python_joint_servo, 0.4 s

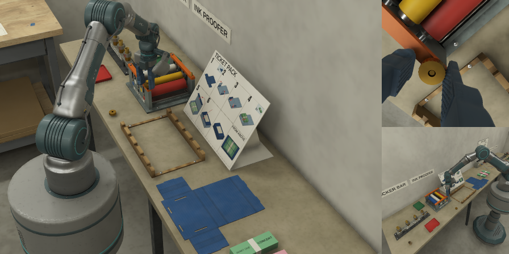R joints -45 49 80 0 51 -165, 494 458 128, 0 -1 -100, 51 -86 0, 37. Torso joints 275. Base. Camera -159 -1248 1324, 35 71 -61, 90 -45 -1
arm.servo_j([-0.781, 0.861, 1.393, -0.005, 0.888, -2.888])
arm.gripper.move(0.037)
torso.move(0.275)
base.move(0.000, 0.000, 0.000)

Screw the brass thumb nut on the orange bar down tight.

arm.servo_j([-0.785, 0.860, 1.399, -0.004, 0.887, -2.700])
arm.gripper.move(0.022)
